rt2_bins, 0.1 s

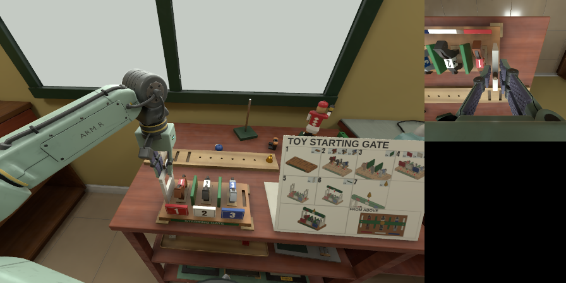R 579 175 147, 0 1 -100, 0 100 1, 18. Base. Camera 242 6 529, 78 6 -62, 8 -100 0

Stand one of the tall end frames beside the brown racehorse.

0 128 128 129 128 128 128 204 128 128 128
